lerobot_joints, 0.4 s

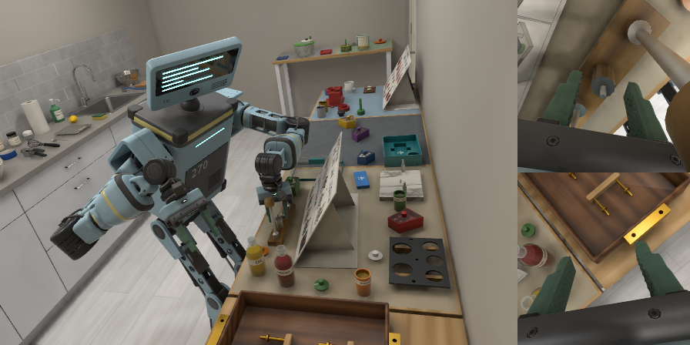R joints 57 78 -9 128 -114 93 49, 461 -438 1109, 61 -16 -78, -23 -97 1, 64. L joints 101 2 -84 88 -101 95 33, 435 -64 923, -1 1 -100, -79 -61 0, 46. Torso joints 440. Base. Camera 1093 -991 1682, -54 71 -45, 83 52 -17
{"right_j1.pos": 57.4, "right_j2.pos": 78.2, "right_j3.pos": -9.4, "right_j4.pos": 128.1, "right_j5.pos": -114.2, "right_j6.pos": 93.1, "right_j7.pos": 49.3, "right_grip.pos": 58, "left_j1.pos": 101.4, "left_j2.pos": 2.5, "left_j3.pos": -84.3, "left_j4.pos": 88.4, "left_j5.pos": -101.0, "left_j6.pos": 95.4, "left_j7.pos": 32.6, "left_grip.pos": 42, "t1.pos": 439.7, "forward.pos": 0.0, "left.pos": 0.0, "turn_left.pos": 0.0}

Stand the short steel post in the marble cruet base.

{"right_j1.pos": 57.4, "right_j2.pos": 78.2, "right_j3.pos": -9.4, "right_j4.pos": 128.1, "right_j5.pos": -114.2, "right_j6.pos": 93.0, "right_j7.pos": 49.3, "right_grip.pos": 58, "left_j1.pos": 100.1, "left_j2.pos": 2.6, "left_j3.pos": -85.4, "left_j4.pos": 88.1, "left_j5.pos": -102.3, "left_j6.pos": 94.1, "left_j7.pos": 32.4, "left_grip.pos": 42, "t1.pos": 439.7, "forward.pos": 0.0, "left.pos": 0.0, "turn_left.pos": 0.0}
